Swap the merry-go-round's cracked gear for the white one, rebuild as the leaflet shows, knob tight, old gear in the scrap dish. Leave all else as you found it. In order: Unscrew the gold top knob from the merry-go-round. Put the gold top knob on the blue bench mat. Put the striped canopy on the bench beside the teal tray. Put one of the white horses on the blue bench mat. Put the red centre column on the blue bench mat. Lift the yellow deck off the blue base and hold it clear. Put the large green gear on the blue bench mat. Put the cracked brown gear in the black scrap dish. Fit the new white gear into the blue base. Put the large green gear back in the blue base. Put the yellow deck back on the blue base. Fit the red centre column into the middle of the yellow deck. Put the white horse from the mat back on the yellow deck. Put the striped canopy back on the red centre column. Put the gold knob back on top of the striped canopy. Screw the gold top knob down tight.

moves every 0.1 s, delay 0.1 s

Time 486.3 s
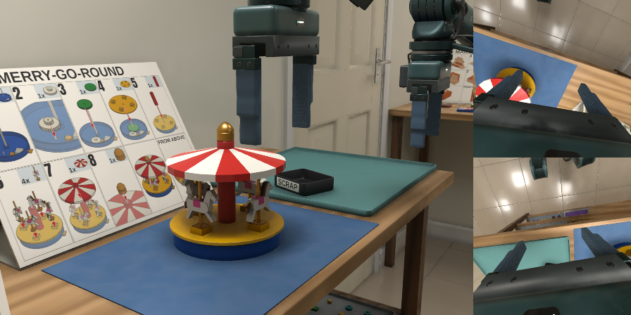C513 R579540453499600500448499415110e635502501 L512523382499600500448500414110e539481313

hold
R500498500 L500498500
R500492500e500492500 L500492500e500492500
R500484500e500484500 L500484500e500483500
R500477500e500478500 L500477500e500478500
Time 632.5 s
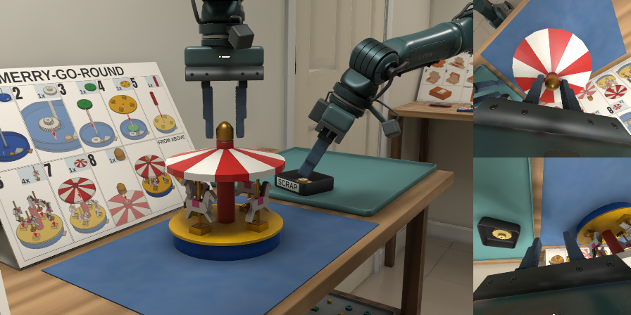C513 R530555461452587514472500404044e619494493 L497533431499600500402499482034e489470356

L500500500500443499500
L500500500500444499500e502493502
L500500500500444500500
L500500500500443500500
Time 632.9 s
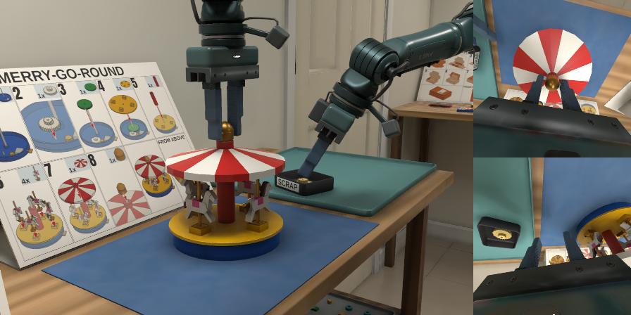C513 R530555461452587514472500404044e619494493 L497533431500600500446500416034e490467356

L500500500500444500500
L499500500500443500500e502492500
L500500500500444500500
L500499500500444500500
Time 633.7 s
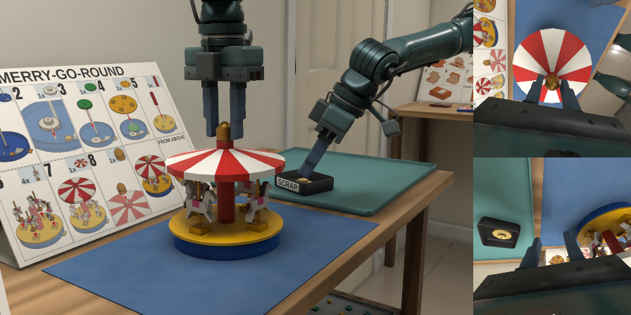C513 R530555461452587514472500404044e619494493 L497533431500600500582500443034e491463357

hold
hold
L500500500500501500466
hold
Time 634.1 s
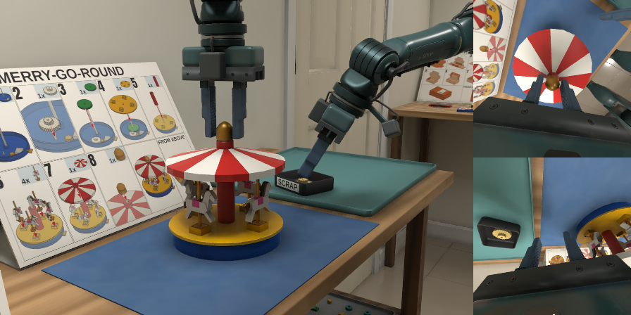C513 R530555461452587514472500404044e619494493 L496533431500600501592500461034e491462357

L500500500500500500500
hold
L500500500500503500500
L500501500500521500500
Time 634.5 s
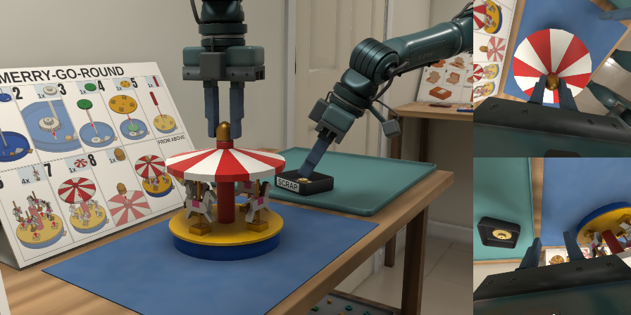C513 R530555461452587514472500404044e619494493 L497533431500600500592500460025e491462357

L501501500500541500500
L501502500500551500500e498506499
L501502500500553500500
L501502500500553500500
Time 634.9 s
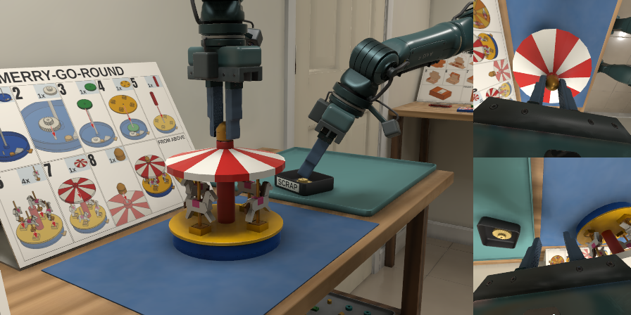C513 R530555461452587514472500404044e619494493 L497533431500600501563501422025e490464357

L501502500500553500500e499504499
L501502500500553500500
L501502500500553500500
L501502499500553500500
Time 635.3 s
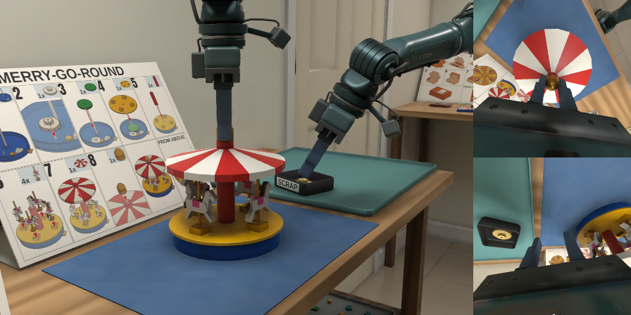C513 R530555461452587514472500404044e619494493 L497533431500600501501501400025e490466356

L501502499500553500500e499504501
L501502499500553500500
L501502499500554500500
L501502499499553500500
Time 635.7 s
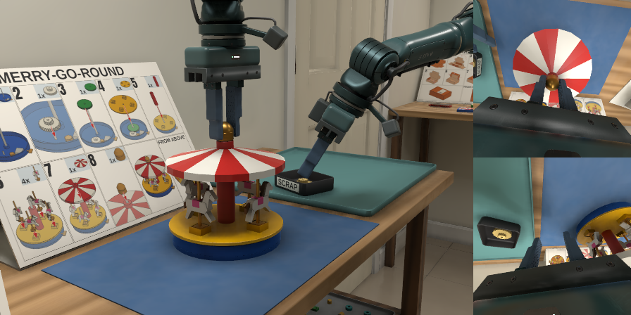C513 R530555462452587514472500404044e619494493 L497533431500600501425500434025e489468356

L501502499499553500500e500503501
L501502499500553500500
L501502499500554501500
L501502499499554501500e500503500
